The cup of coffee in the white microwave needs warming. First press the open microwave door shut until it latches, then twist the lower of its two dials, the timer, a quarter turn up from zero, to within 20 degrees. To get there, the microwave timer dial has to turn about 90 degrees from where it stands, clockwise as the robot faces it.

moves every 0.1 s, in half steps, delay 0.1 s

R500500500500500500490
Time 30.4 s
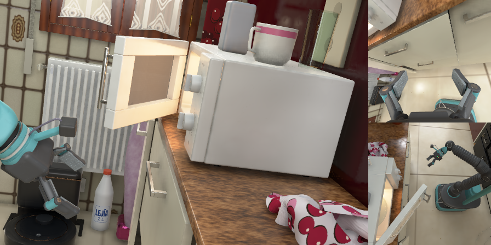C515 R470586421567562542516543411096e347564440

R507494513502496496500
R518484535506488494471
R525472563509482487500
R523464588510478478461
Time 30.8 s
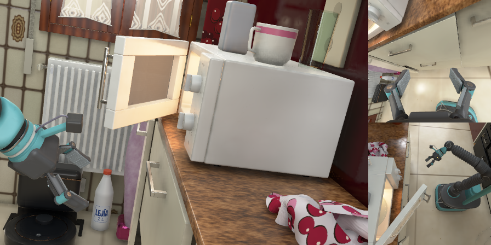C515 R473583426566559547523544413080e347564439

R511460606510482469500
R494460615510490460482
R479462614510498456500
R469468608509504455500
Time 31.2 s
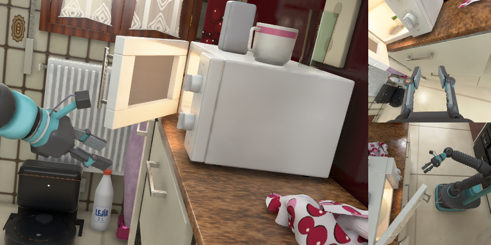C515 R474575448572538558542542419035e341565435

R464472599509508459486
R461472588507508463500
R460474578504508468483
R459474571502510471500
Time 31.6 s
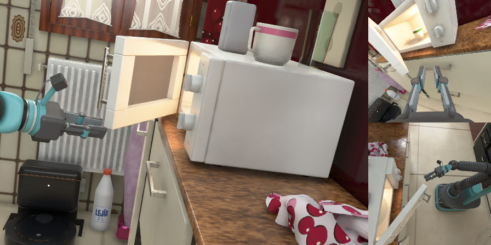C515 R467569468582513555549533419017e325571423

R459474567502510476488
R464474558499508481500
R471478546498506487500
R474480536498504492500
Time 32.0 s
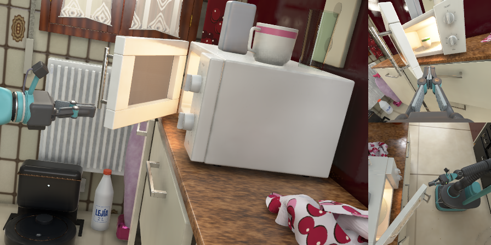C515 R459564481587499549548525416000e326574403

R475482534498504495500
R474480536498506492500
R468474546495508493500
R462468557494510494500
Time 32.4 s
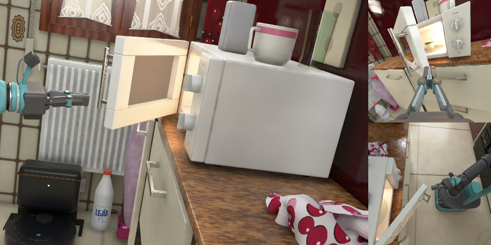C515 R453560489589496545545521413000e335574393

R460466565491514495500
R457462570489516496500
R455458578488518498500
R458452589487522500500
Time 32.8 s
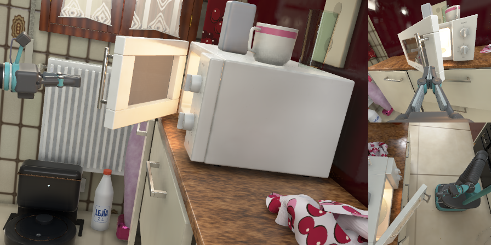C515 R444553503593496536536514408000e354569391

R466448595485526499500
R477456588485524499500
R487468570489520499500
R494478549494514499500
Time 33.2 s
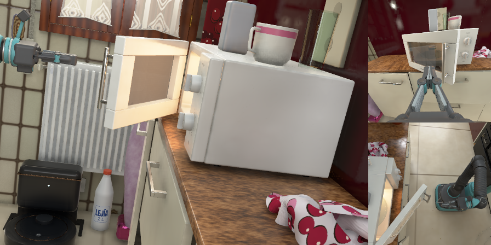C515 R437543521598500520520503402000e367562413

R497488535496508500500
R499492518498504499500
R501498510498504499500
R501498503
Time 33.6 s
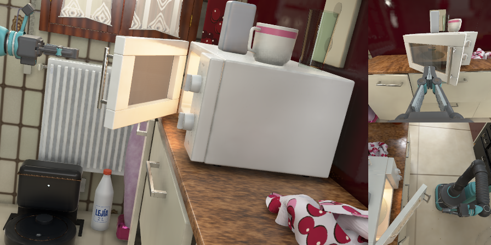C515 R436541528599500514514500401000e369561425

hold
hold
hold
R524504497
R551510494
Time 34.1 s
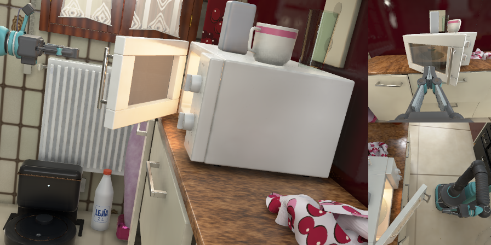C515 R436541528599500514514500401000e369561426

R577514492500498500500
R591516492
R600518493
R600518495
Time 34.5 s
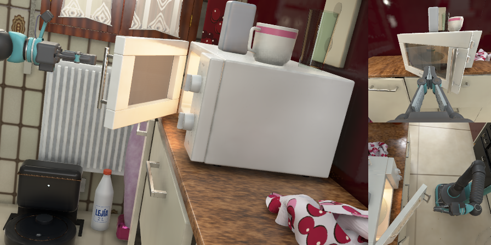C515 R451543527599500514514500401000e369561427

R592512498
R580508500
R569504490
R561502476
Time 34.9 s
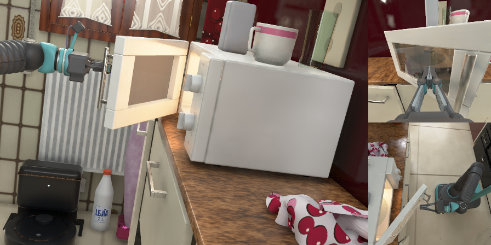C515 R470546527599500514514500401000e372561432

R557500467
R553500465
R556498464
R557498467
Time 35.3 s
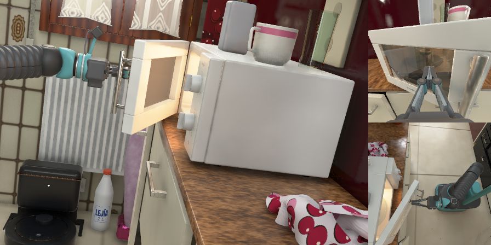C515 R483547521599500514514500401000e373561433

R559500471
R559500475
R558500481
R552500487
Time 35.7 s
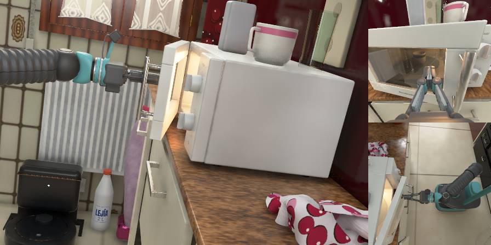C515 R496546515599500514514500401000e375562435

R545500493
R540500497
R532500499
R527500501
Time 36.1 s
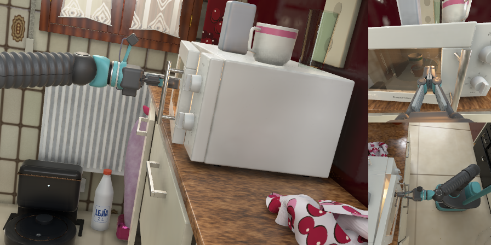C515 R506547513599500514514500401000e380562438

R526500503
R530500503
R532500504
R534500505
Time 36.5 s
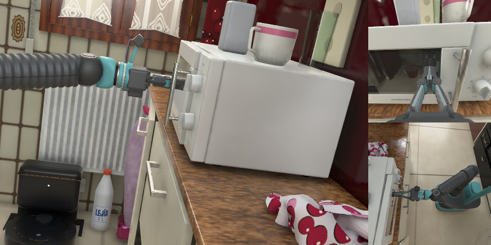C515 R509547514599500514514500401000e382563440

R530500503
hold
hold
R499500497496498498497
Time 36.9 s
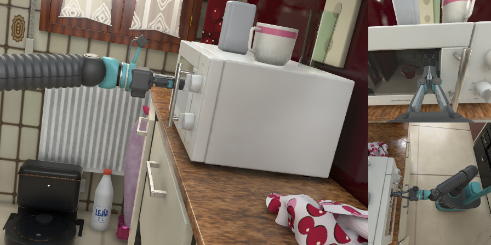C515 R510547514599500514514500401000e383563441

R473502492492498498500
R435504485488500498508
R409506478483500498520
R424516456472500496500
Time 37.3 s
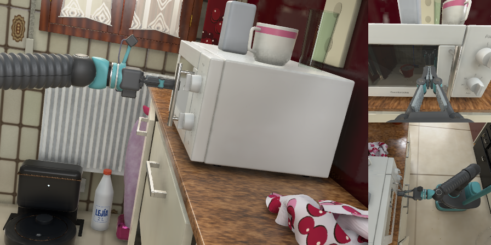C515 R502547511599499514514493401006e379562437

R455528432459500496522
R485536414451500494500
R502538408451500494524
R512540406450500496500
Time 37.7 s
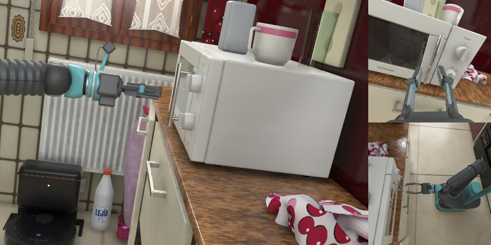C515 R494553496599499515514463408038e366561425

R520538409450502496516
R537532427457502495500
R558524452468500496500
R567514477480500498500
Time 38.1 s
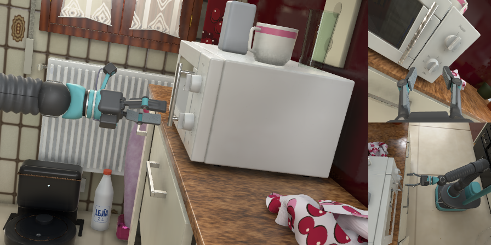C515 R500561480599500515511435425060e359562422

R562504495491502500500
R545500504496502498500
R529500505498500499500
R517500502
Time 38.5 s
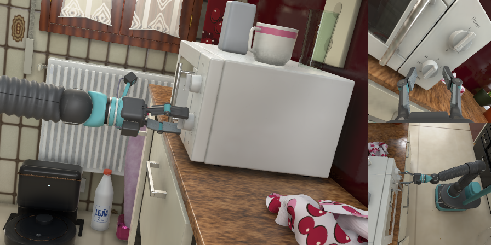C515 R512562479599500515510430430060e367561427

R511500501
R504498500
hold
hold
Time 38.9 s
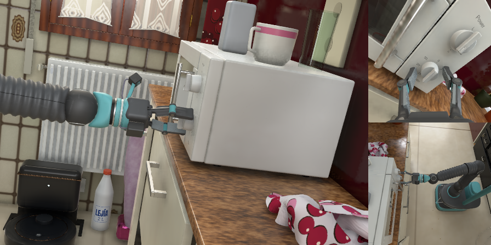C515 R514562479599500515511430430060e370561428

hold
R500498500500500500492
R501498498500500500464
R501498498
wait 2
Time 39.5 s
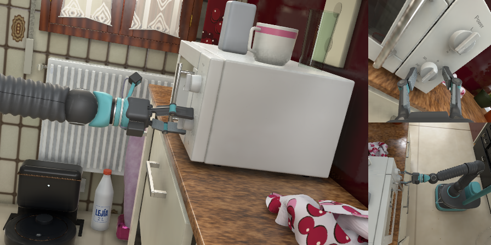C515 R514561479599500515511430430055e370561428

hold
hold
R498498499503500499500
R498498499521500503500
R498498499545500506500
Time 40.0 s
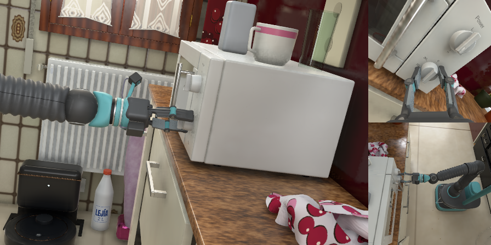C515 R514561479599500515511430430039e370561428

R499498497570500509500
R499498497589500512500
R499498497602500514500
R499498497608500515500
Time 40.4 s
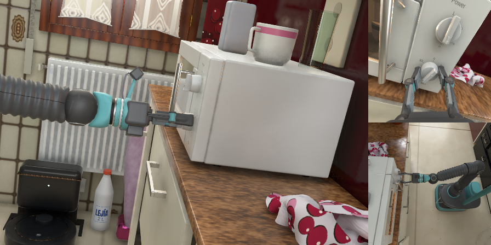C515 R514561479599500515514469406039e369561428

R499498497606500514500
R499498497600500513500
R499498497583500511500
R499498497563500509500
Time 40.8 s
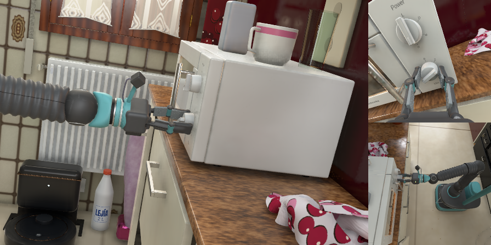C515 R514561479599500515514543411039e370561428

R499498497545500506500
R499498497528502504500
R499498497515502501500
hold
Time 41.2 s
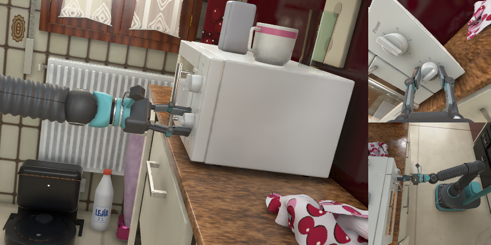C515 R514561479599500515511571431039e369561428

hold
hold
hold
hold
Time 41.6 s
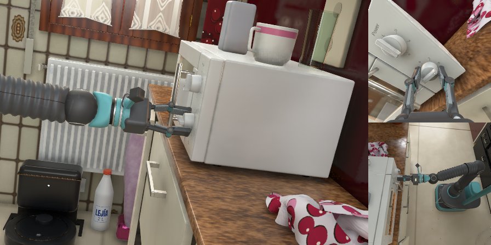C515 R514561479599500515510573433039e369561428

hold
R499498497500500500521
hold
hold
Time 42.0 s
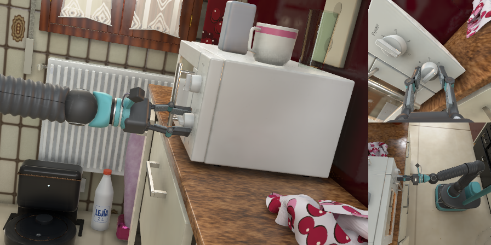C515 R514561479599500515510573433039e369561428

hold
R499498497498502499500
hold
R497500501500500500507
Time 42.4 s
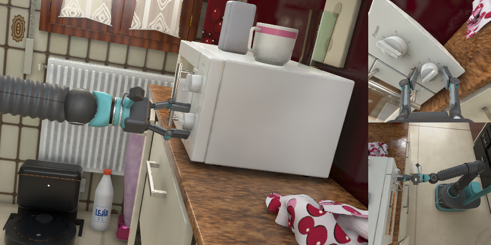C515 R514561478599500515510573433060e369561428

R481500497
R455500494500500500512
R428500490
R409500487500500500514
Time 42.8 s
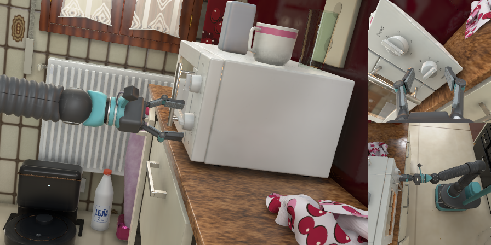C515 R509561478599500515510573433074e366561426

R409500487
R421500487
R445502493
R468500496
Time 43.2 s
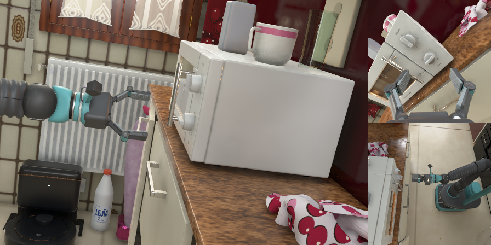C515 R491561475599499515511573433088e351563417

R488502498
hold
R500500500
hold
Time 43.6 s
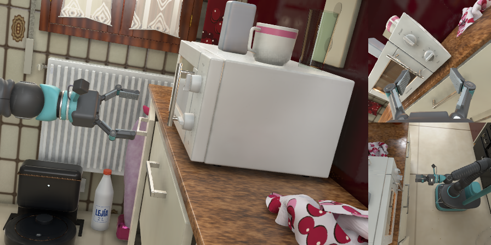C515 R487561475599500515510573433088e348564414

hold
hold
hold
hold
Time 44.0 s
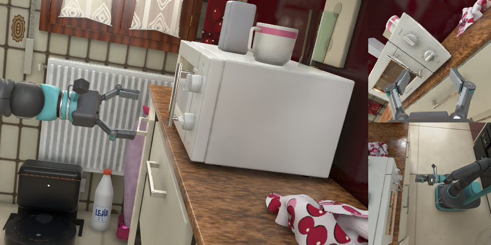C515 R487561475599500515510573433088e348564414

hold
hold
hold
hold
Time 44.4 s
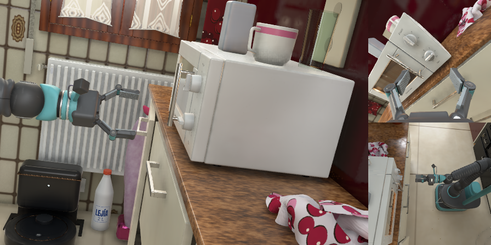C515 R487561475599500515510573433088e348564414

hold
hold
hold
hold
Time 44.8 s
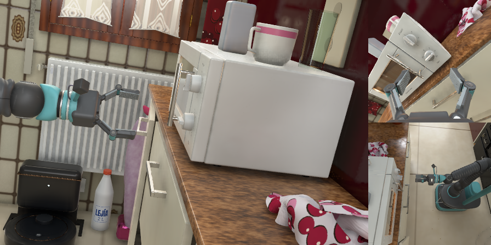C515 R487561475599500515510573433088e348564414

hold
hold
hold
hold
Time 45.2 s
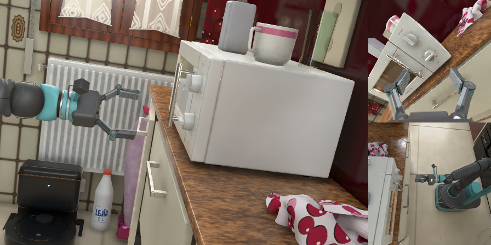C515 R487561475599500515510573433088e348564414

done
